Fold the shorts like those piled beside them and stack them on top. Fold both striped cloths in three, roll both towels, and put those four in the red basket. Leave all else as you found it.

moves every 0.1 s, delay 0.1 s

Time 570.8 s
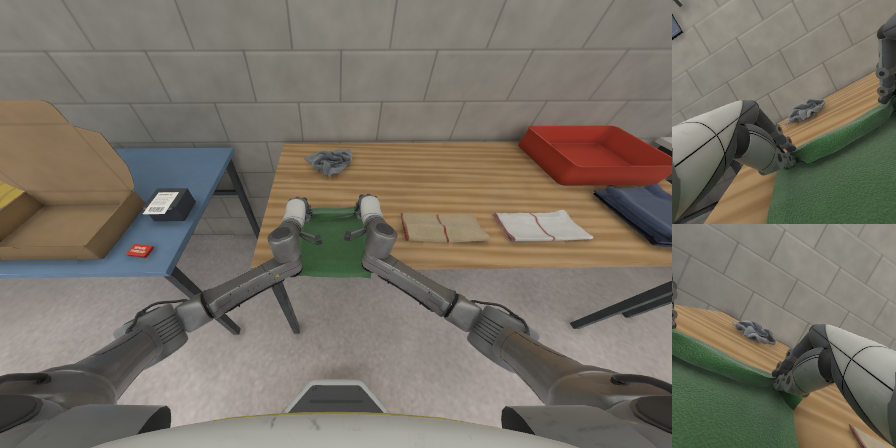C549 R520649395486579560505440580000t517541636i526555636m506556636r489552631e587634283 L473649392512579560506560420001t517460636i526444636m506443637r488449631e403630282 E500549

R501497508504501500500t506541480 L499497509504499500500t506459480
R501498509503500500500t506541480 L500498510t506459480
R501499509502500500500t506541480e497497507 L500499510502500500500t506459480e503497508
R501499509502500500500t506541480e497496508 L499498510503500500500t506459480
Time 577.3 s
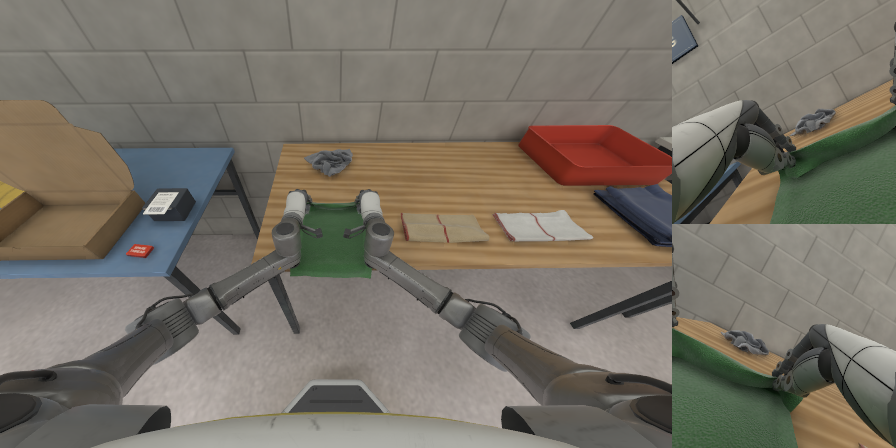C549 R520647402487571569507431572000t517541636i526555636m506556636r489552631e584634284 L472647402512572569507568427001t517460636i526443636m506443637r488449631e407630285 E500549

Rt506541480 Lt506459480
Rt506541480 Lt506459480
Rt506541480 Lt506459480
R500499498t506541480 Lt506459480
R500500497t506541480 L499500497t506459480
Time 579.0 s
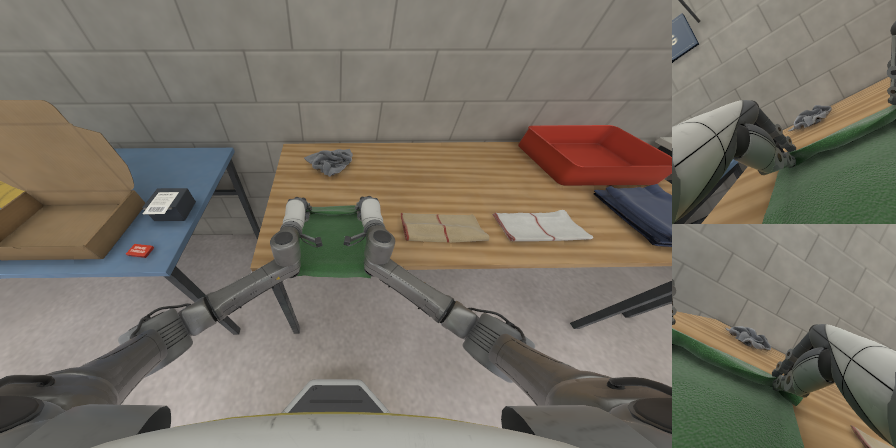C549 R520650396487573567506433574000t517541636i526555636m506556636r489552631e585636280 L472649394512573567508567426001t517460636i526443636m506443637r488449631e405632281 E500549

R501500493499500500500t506541480 L500501492t506459480
Rt506541480 Lt506459480
Rt506541480 Lt506459480
Rt506541480 Lt506459480
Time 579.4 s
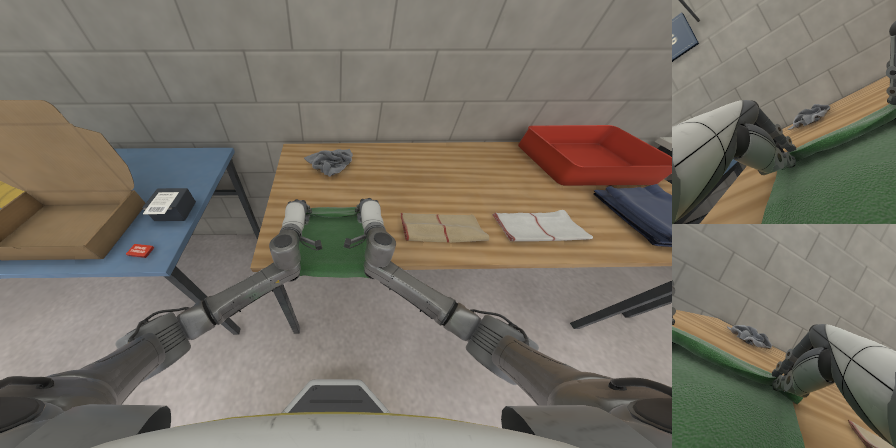C549 R521650394487574566506434575000t517541636i526555636m506556636r489552631e587636279 L472650392512574567508566425001t517460636i526443636m506443637r488449631e404633279 E500549

Rt506541480 Lt506459480
Rt505540480 L500499499t505460481i494522490m500513493
R500497500t503529487i496486494m500495496r500505500 L501498500t503471487i496514493m500507495r500495501
R499497500t500507496i499503499m500507499r500515501 Lt500493496i498498499m500495498r500485501
R499497501t498490498i499514500m500515500r500517500 L501497501t499509499i499487499m500489499r500483500
R499497501t498487499i500516499m500514500r500511500 L501497501t498512499i499487499m500487499r500488499
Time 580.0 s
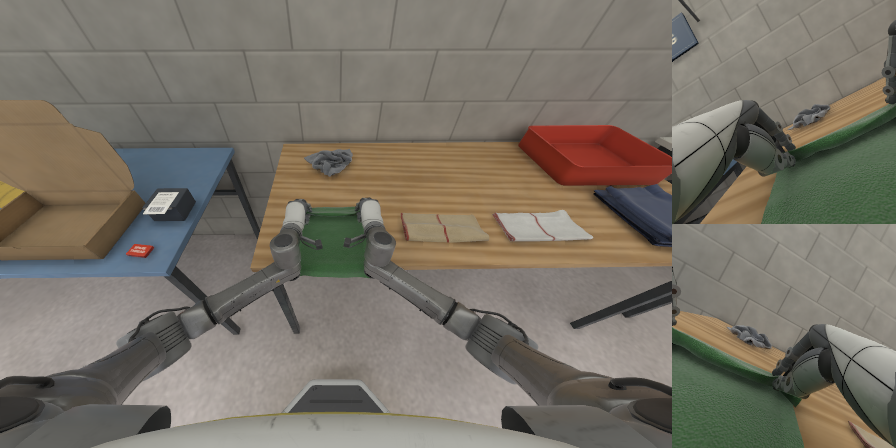C549 R520650394487574566506434575002t517542635i526558636m506561635r489561632e586636279 L472650392512574567508566425004t517459635i526440636m506439635r488439632e405633279 E500549

R499496501t498485500i499515499m500510500r500508499 L501497501t498513500i499487499m500488500r500492500
R499497501t499494500i500506499m500503500 L500497501t499506500i500494500m500495500
R500497501t500499500i500501500r500503500 L500497501t500501500i500499500
R500497501i500498500m500499500 L500497501m500502500
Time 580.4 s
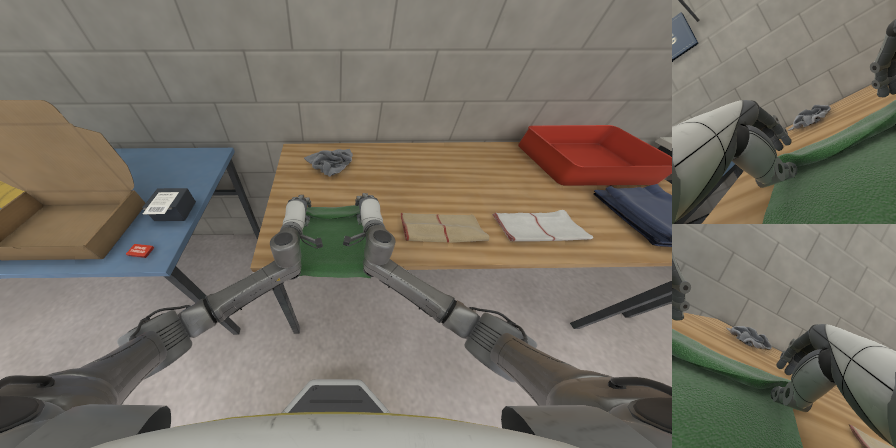C549 R520649395487574566506434575029t515528634i525573635m506573635r489572631e586636280 L472649393512574566508566425029t515472634i525427635m507427635r488429632e405633280 E500549

R500497501t500501500 L501497501
Ri500499500
R500498495 L500498496
R500498490 L500498490e496499498
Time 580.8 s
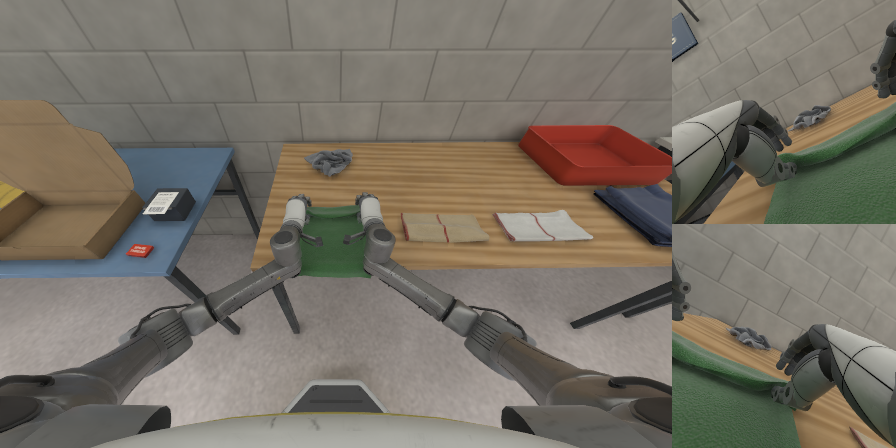C549 R520649396487574566506434575026t515529634i525572635m506572635r489572631e586635280 L473648394512574566508566425027t515471634i525428635m507428635r488428632e405632280 E500549

R500497487499499500500 L500497487498500500500
R501496489496499500500 L500496488496501500500
R501491494492499500500 L500492494491501500500
R501487499488499499500 L500487500487502501500
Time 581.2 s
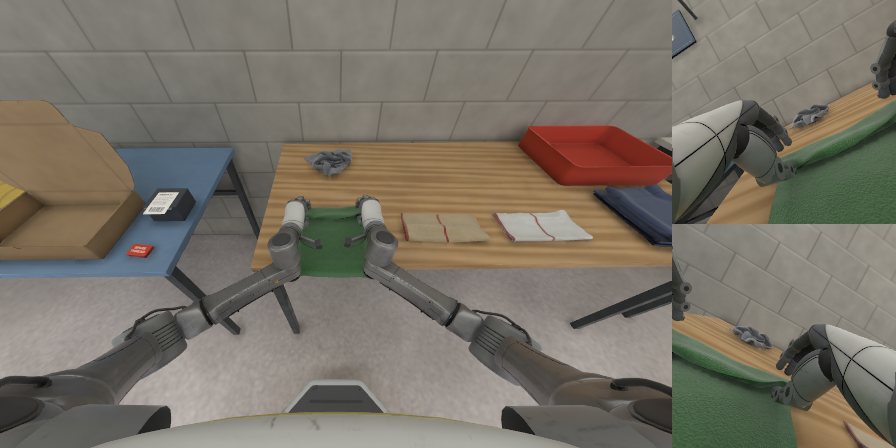C549 R520648391486576563506437577026t515529634i525572635m506572635r489572631e588636279 L473648389513576563507563423027t515471634i525428635m507428635r488428632e403632279 E500549

R500484505485498499500 L500483506485502501500
R500484509484497499500e508475533 L500483509485502501500
R499488506489498499500e506481525 L500488506490501500500
L501494501496501500500
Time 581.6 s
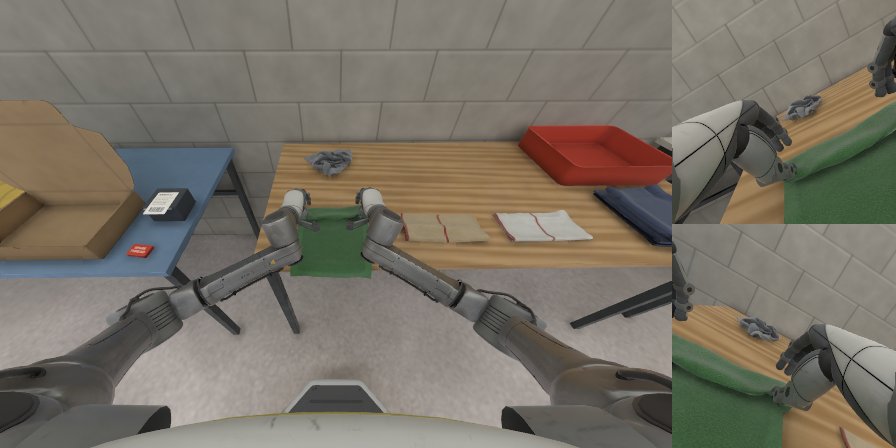C549 R520643393485587547502453588026t515529634i525572635m506572635r489572631e591629287 L473642391514588546504546411027t515471634i525428635m507428635r488428632e400625288 E500549

R500498498
hold
R500499500499500500500t500498500i500503500m500502500r500503500 L500499500499500500500t500502500i500498500m500498500r500497500
R499501505494499500500t499494500i500506500m500506500r500506500 L501501505493501501500t499505500i500494500m500494500r500494500
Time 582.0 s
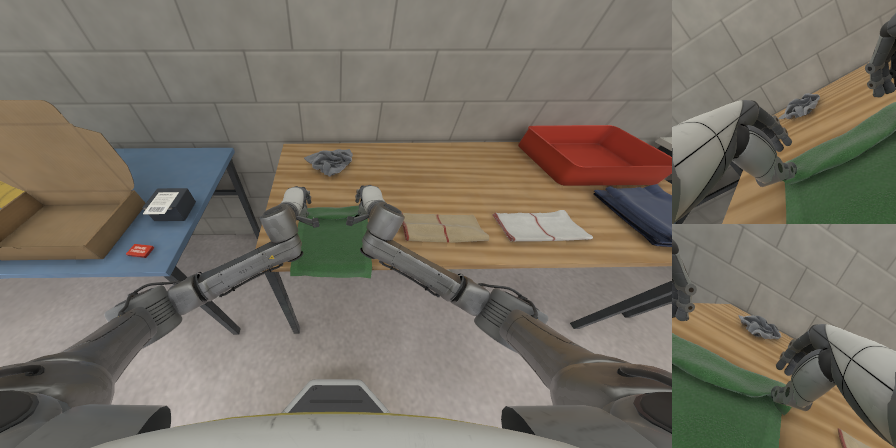C549 R520642393486588545502455589026t515529634i525572635m506572635r489572631e592627290 L473642391514588545504545411027t515471634i525428635m507428635r488428632e399623290 E500549

R498501510488498500500 L502501509488501501500t499505500
R498501512484498500500 L502501512485502500500
R499501512484498499500t500499500 L501502511484502500500e502476527
R500501511484498499500 L500501511484502501500e503475527
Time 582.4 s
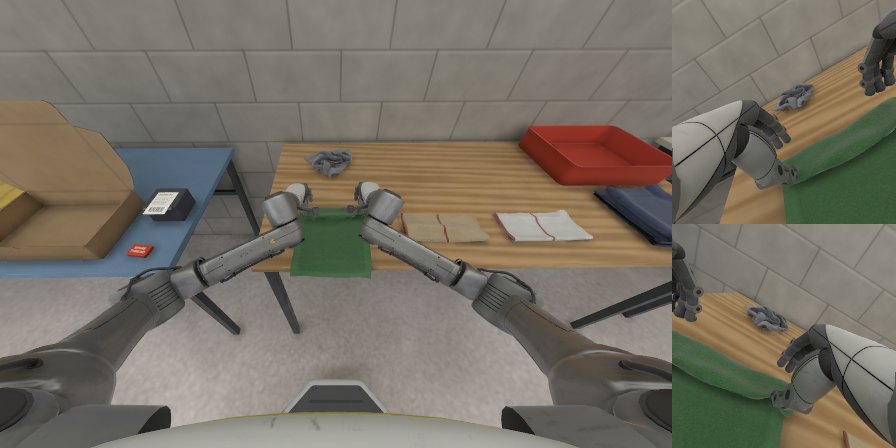C549 R519643396485595529500471596038t514524634i525577635m506578635r489578631e591622297 L473643394514595529502529404037t514476634i525422635m507423635r488422632e400619296 E500549

R500501511484498499500 L500501510484502501500
R500502511484498499500 L500502510484502500500
R500502511485498499500 L500503511485502500500
R500503511485498500500 L500503511485503501500
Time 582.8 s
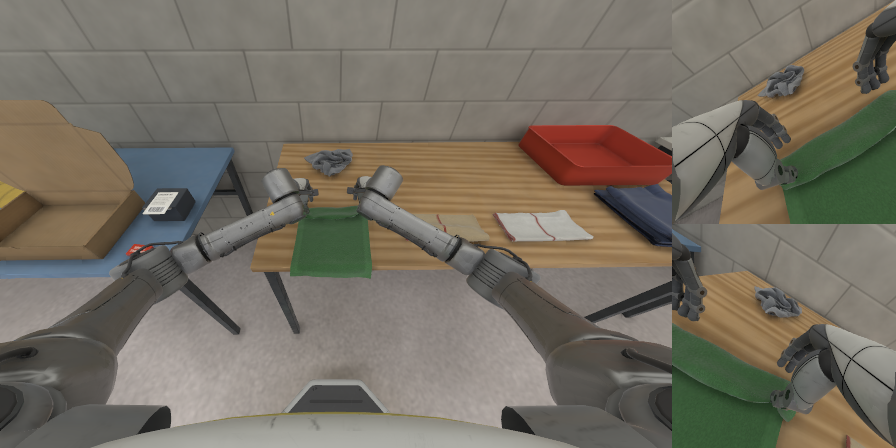C549 R519645401486599506497494600038t514524634i525578635m506578635r489578631e588613307 L473645398514599506499506400038t514476634i525422635m507422635r488422632e402609306 E500549

R500503510486498500500 L500503509486502501500
R500505506491498499500 L500505505491501500500
R500508501 L500508501
R500511498500500500500e498501500 L500510498
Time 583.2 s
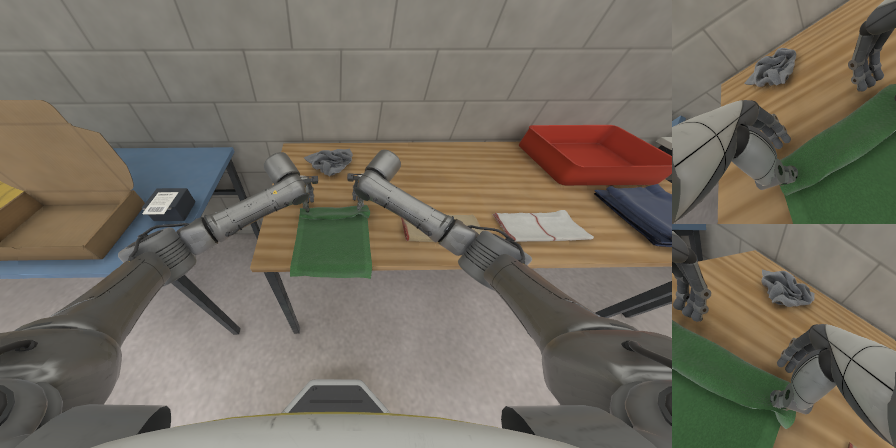C549 R519647403487599489494510599038t514524634i525578635m506578635r489578631e583606314 L473648400514598489496490401038t514476634i525422635m507422635r488422632e407603313 E500549

R500510498 L500510498
R501508499 L500508499
R500506499 L500506499
R500505499 L500504499
